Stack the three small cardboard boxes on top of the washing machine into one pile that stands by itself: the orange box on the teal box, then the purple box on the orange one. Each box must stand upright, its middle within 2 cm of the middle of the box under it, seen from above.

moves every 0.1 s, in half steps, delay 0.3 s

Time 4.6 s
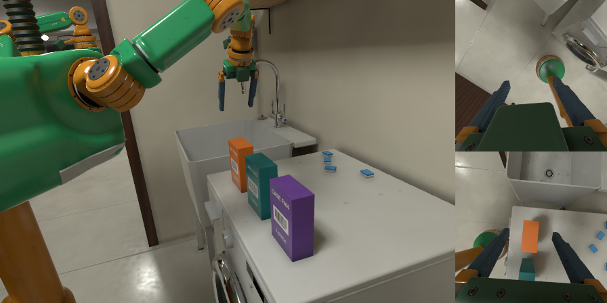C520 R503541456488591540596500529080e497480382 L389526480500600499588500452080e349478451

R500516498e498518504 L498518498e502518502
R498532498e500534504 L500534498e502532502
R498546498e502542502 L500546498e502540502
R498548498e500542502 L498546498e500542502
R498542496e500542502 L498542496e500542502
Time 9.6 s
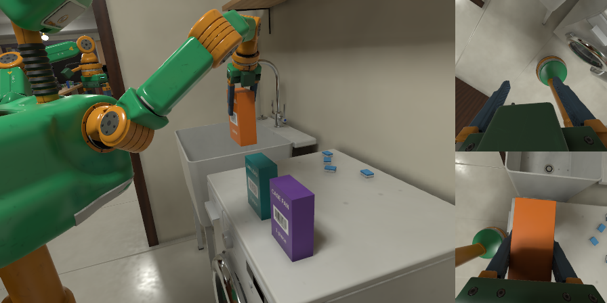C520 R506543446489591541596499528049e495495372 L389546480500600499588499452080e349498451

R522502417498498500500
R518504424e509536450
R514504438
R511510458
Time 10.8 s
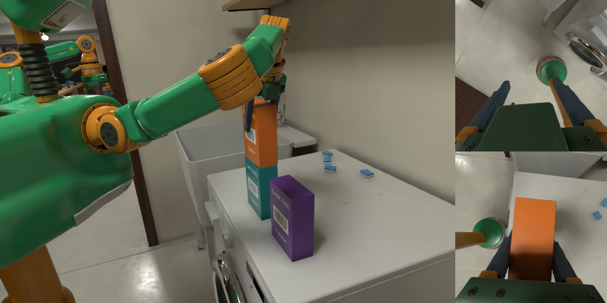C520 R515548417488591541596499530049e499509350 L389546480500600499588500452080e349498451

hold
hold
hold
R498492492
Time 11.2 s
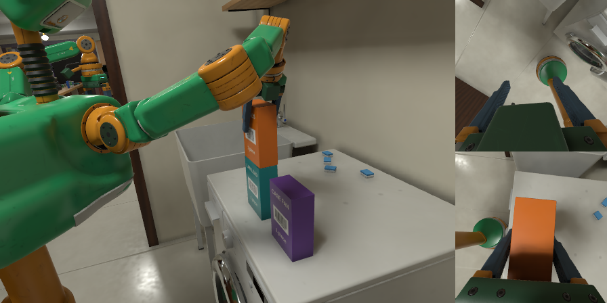C520 R515548417487591540595500530078e499509350 L389546480500600499588500452080e349498451

R502480482
R507462468
R511446454
R516450438498500498500
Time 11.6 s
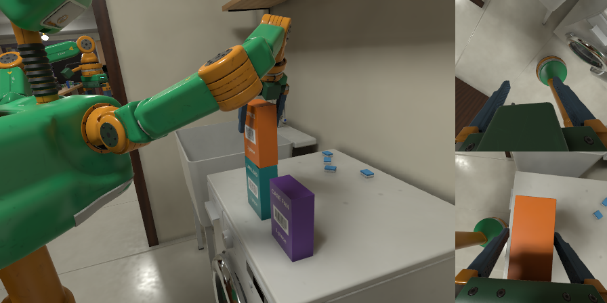C520 R516546416487590541596500530080e499509349 L389546480500600499588500452080e349498451

R518472424494500498500
R520506420490500498500e497516478
R520544426488500498500e497532470
R516564434486500496500e495536468
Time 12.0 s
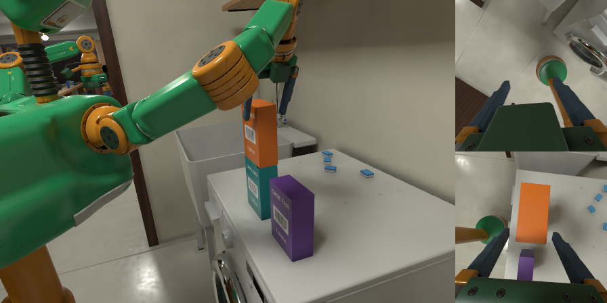C520 R519536403488591540596500529080e498509346 L389546480500600499588499452080e349498451

R512570440484500496500e485520466
R509568442486500498500e479504465
R509564444488500498500
R509554452488502496500
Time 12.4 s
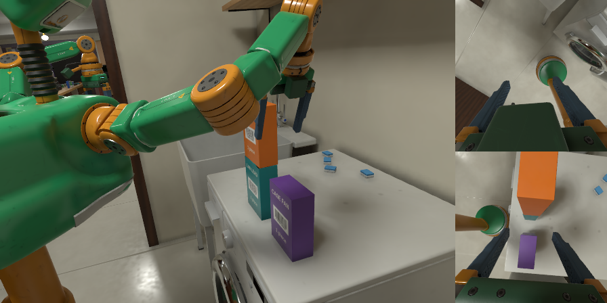C520 R524548389490594533596500529080e496515339 L389546480500600499588500452080e349498451

R505540466490502496500
R503526478494500498500
R500510490
hold
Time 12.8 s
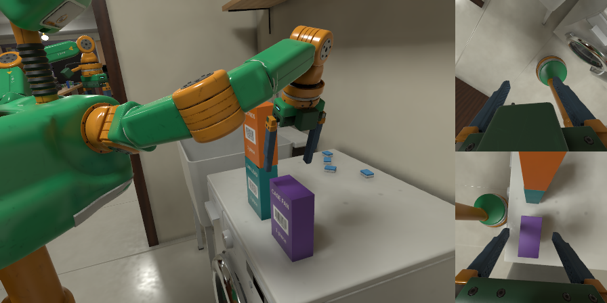C520 R526560379491596527596501529080e492515333 L389546480500600499588500452080e349498451

hold
hold
hold
R496498500
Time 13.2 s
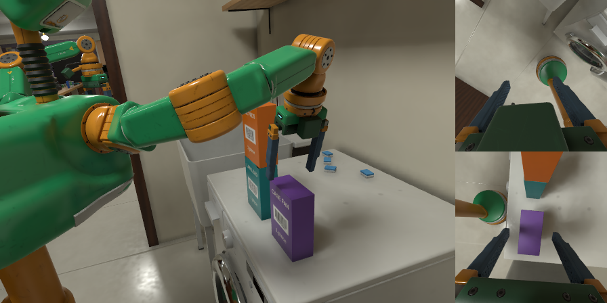C520 R527561377492596525596501529080e491515333 L389546480500600499588500452080e349498451

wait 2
R498518500
R496542500
R496562500498500498500
R498576500
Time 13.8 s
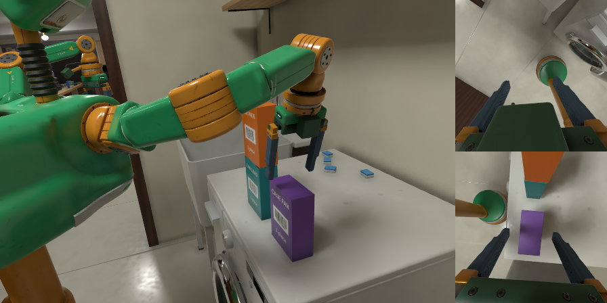C520 R527563378492596525596501529080e491515333 L389546480500600499588500452080e349498451

R496578500
R496574500
R496558500
R498540500
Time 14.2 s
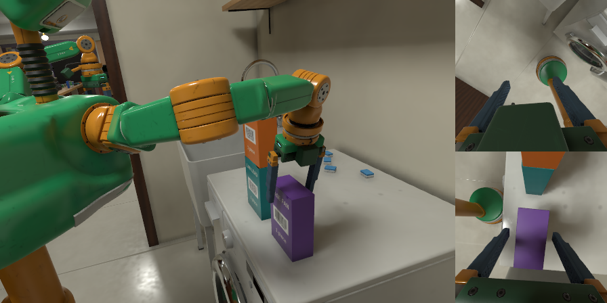C520 R526579378492597524596501529080e491516332 L389546480500600499588500452080e349498451

R498518500
hold
hold
R498500498500500500465
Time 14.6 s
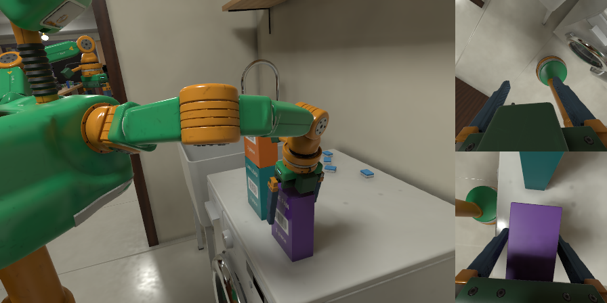C520 R526589378492597525596500529080e492518333 L389546480500600499588500452080e349498451

hold
hold
hold
R496496500
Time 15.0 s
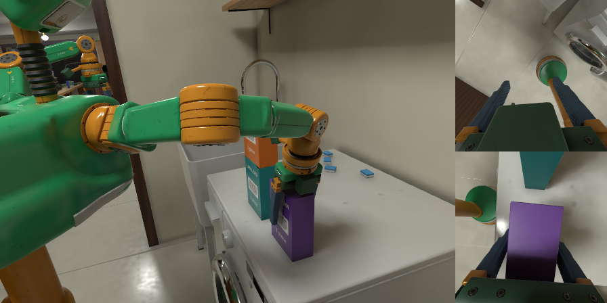C520 R526589378492597524596500529050e492518333 L389546480500600499588500452080e349498451

R496478500500500498493
R498454498500500498504
R496426500
R496404502
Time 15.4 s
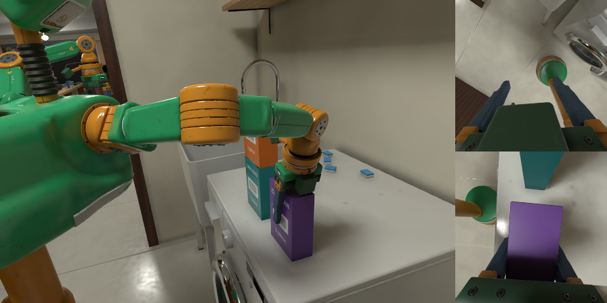C520 R526587378493597524596500529049e492517332 L389546480500600499588500452080e349498451

R496396504
R496394508
R496394512
R496396512e515472532
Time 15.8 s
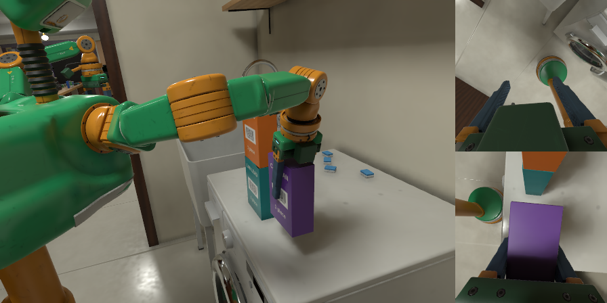C520 R526568378493597524596499529049e490514332 L389546480500600499588500452080e349498451

R494398514e501438538
R492396518e487416548
R491398520502498500500e483418558
R493408520e488438562
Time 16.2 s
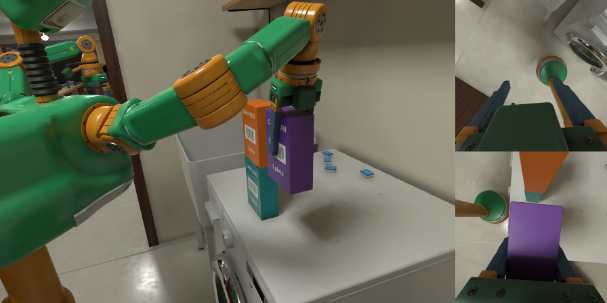C520 R526545381493597524596500529049e492507338 L389546480500600499588500452080e349498451

R496430514
R496454510
R498476504
hold
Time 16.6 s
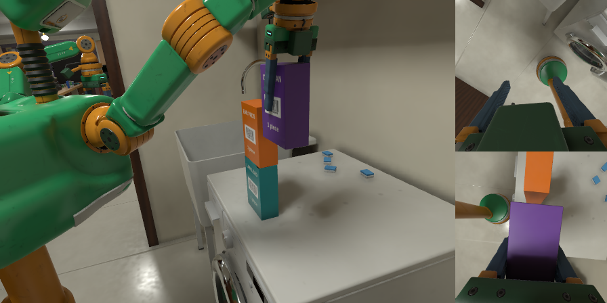C520 R525525385492597524596500530049e490493351 L389546480500600499588500452080e349498451

hold
hold
hold
hold
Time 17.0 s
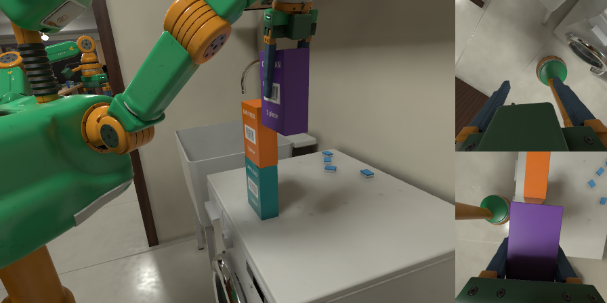C520 R525522386492597524595500530049e490491353 L389546480500600499588500452080e349498451

R496494500 L496496498
R496480498e500482502 L496482498e502482500
R496464498e500464500 L498466500e502464500
R496454498e500456504 L498456500e502456502
R496454498e500454508 L496456498e502458500
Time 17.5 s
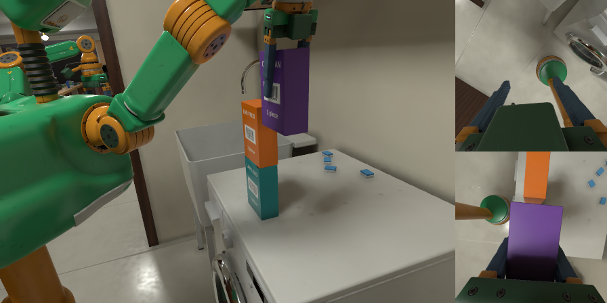C520 R525521386492597524595500530049e489490354 L389545480500600499588500452080e349496451

R496460500e502462502 L496462498e500460500
R496474500e502474494 L498476500e500470502
Re502488496
hold
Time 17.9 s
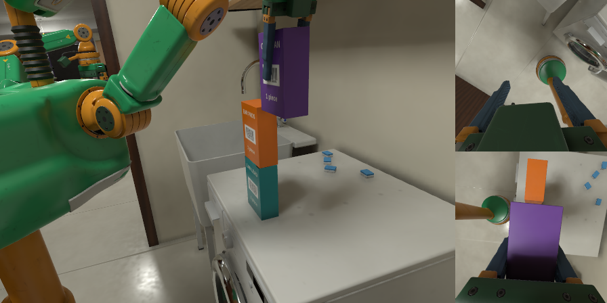C520 R525512386492597524595500530049e489480354 L389535480500600499588500452080e349487451

hold
L496498498
R496498498
R494498504
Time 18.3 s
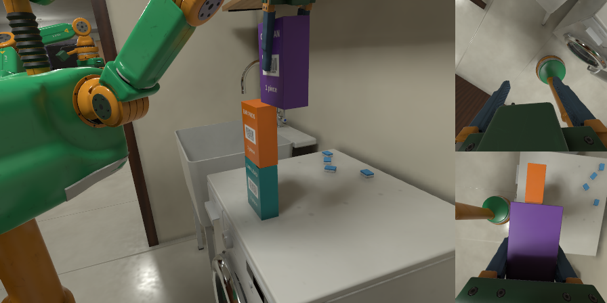C520 R525510386492597524595500530049e489479353 L389533480500600499588500452080e349485451

R490498520
R485498542
R478498563
R472498577
R470498583504500500500
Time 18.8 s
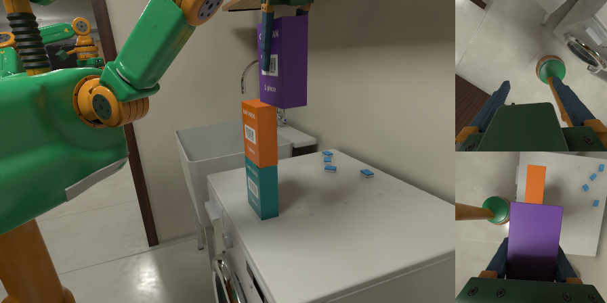C520 R524510389493597524595500530049e489478355 L389533479500600499588500452080e349485451

R472498579
R476500567
R481502552e503500528
R487508534e506504512
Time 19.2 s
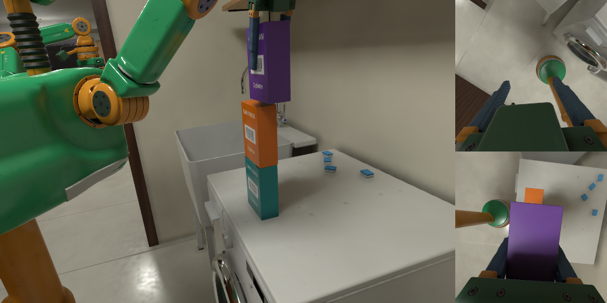C520 R519510406493597524595500530049e488475363 L389533480500600499588500452080e349485451

R492514516e504504502
R496516504
R496514500
hold
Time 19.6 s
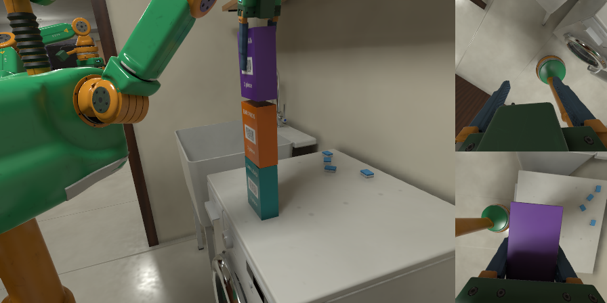C520 R515512417493597525595500530049e488475367 L389533480500600499588500452080e349485451

hold
hold
R498500498
hold
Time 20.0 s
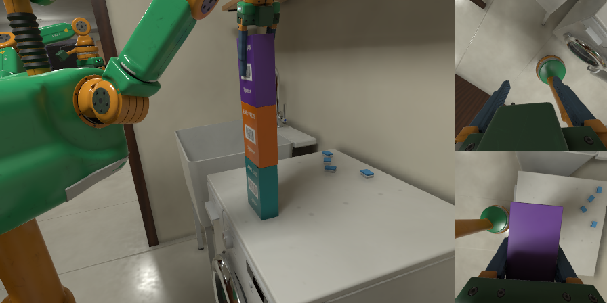C520 R515514417493597525595500530049e489476365 L389533480500600499588500452080e349485451

R498502496
hold
R500502498500500500500
R500502498
hold
R498502498500500500531
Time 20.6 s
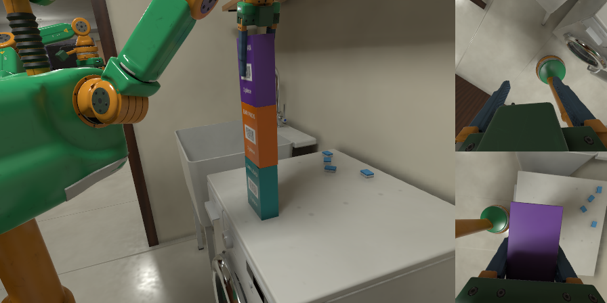C520 R515514417493597525595499530049e489476365 L389533480500600499588500452080e349485451

hold
hold
R498500498
hold
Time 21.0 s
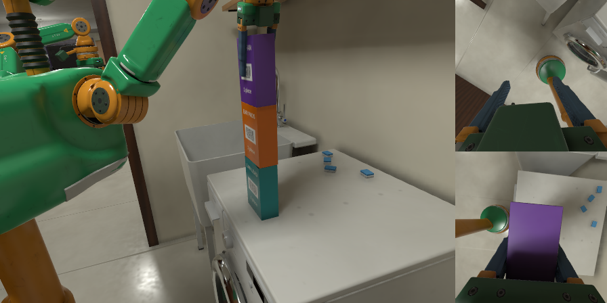C520 R515515417493597525595500530080e489476365 L389533480500600499588500452080e349485451

R500496486
R507492470
R513486450
R520482430
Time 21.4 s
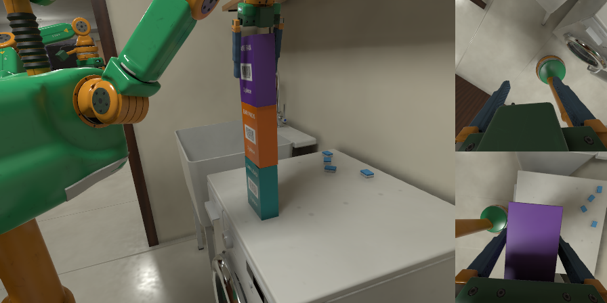C520 R516514415493597525595500530080e489476365 L389533480500600499588500452080e349485451

R522480421
R524482417
R526488423
R526494433
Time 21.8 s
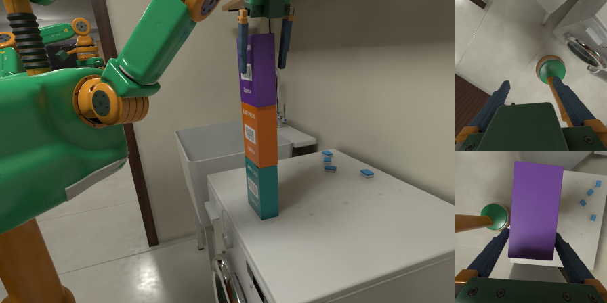C520 R520510403493596526595499530080e489477358 L389533480500600499588499452080e349485451

R519498448
R513500464498500500500
R507498480
R500498492
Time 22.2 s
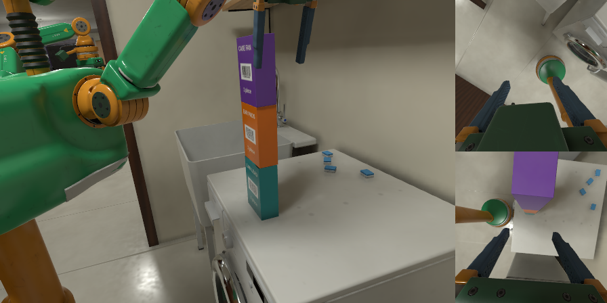C520 R526509387492596526595500530080e490479357 L389533480500600499588500452080e349485451

hold
hold
hold
hold
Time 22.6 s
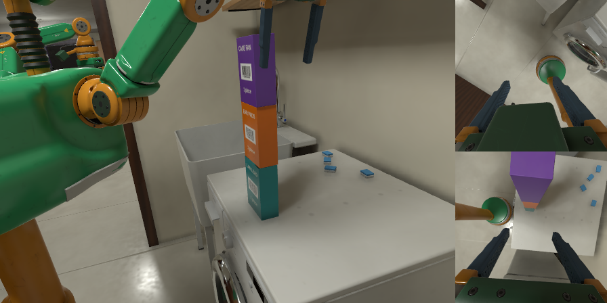C520 R527508386492596525595500530080e489477359 L389533480500600499588500452080e349485451

hold
R496498498
hold
hold
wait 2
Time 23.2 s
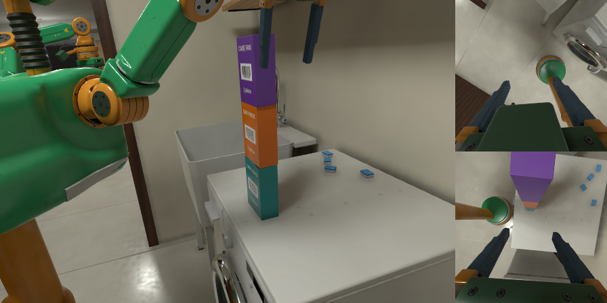C520 R527508385492597525595500530080e489477359 L389533480500600499588500452080e349485451

hold
hold
hold
hold
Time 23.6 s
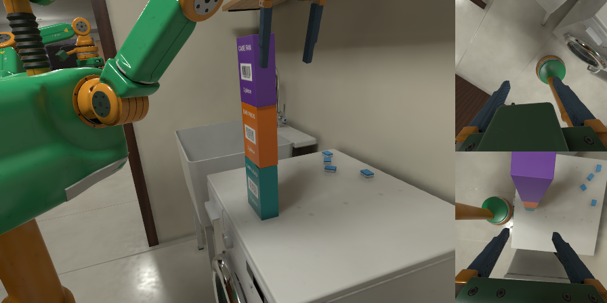C520 R527508385492597525595500530080e489477359 L389533480500600499588500452080e349485451

hold
hold
hold
hold
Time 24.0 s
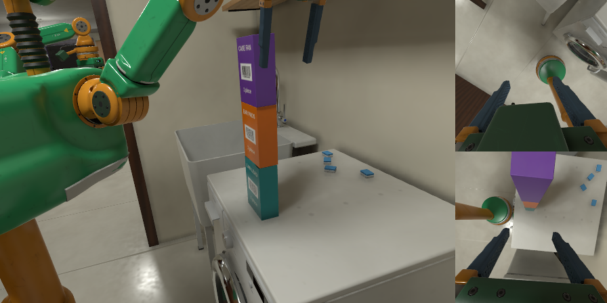C520 R527508385492597525595500530080e489477359 L389533480500600499588500452080e349485451

done
